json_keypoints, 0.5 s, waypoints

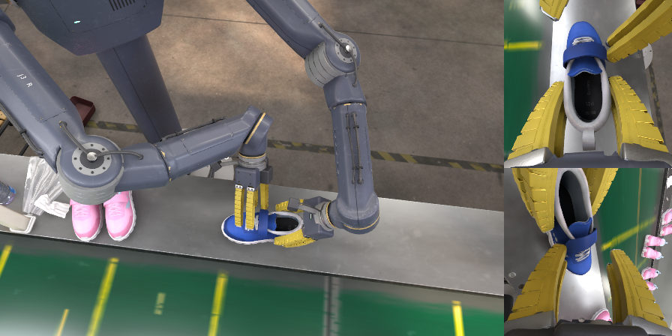R 583 111 96, 57 -30 -76, 45 -67 59, 71. L 633 173 52, -34 -55 -77, -85 52 0, 67. Camera 800 -1 952, -36 19 -91, 46 89 0
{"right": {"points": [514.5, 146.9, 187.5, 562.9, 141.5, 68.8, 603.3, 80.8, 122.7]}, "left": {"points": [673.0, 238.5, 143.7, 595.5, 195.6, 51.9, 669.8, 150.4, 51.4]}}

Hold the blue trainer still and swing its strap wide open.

{"right": {"points": [536.8, 134.5, 219.5, 585.4, 128.8, 101.0, 625.3, 68.3, 154.6]}, "left": {"points": [672.8, 238.6, 144.6, 604.2, 190.1, 52.7, 660.7, 155.7, 52.5]}}
